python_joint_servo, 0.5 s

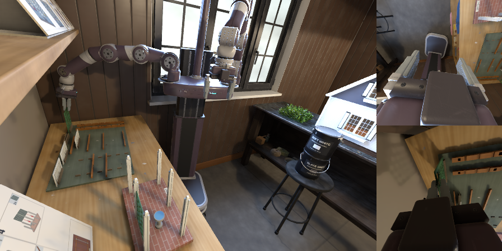R joints 93 82 0 41 4 48 69, 44 -793 991, 5 -17 -98, -27 95 -17, 10. L joints -28 21 5 99 0 55 28, 414 0 1244, 0 0 -100, 0 -100 0, 94. Torso joints 897. Base. Camera 1084 -243 1448, -87 17 -46, 14 98 11
right.servo_j([1.619, 1.431, -0.007, 0.723, 0.075, 0.829, 1.202])
right.gripper.move(0.010)
left.servo_j([-0.484, 0.365, 0.095, 1.725, 0.001, 0.956, 0.483])
left.gripper.move(0.094)
torso.move(0.897)
base.move(0.000, 0.000, 0.000)

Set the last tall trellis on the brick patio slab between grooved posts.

right.servo_j([1.619, 1.432, -0.008, 0.721, 0.074, 0.833, 1.202])
right.gripper.move(0.002)
left.servo_j([-0.485, 0.366, 0.095, 1.724, 0.001, 0.957, 0.485])
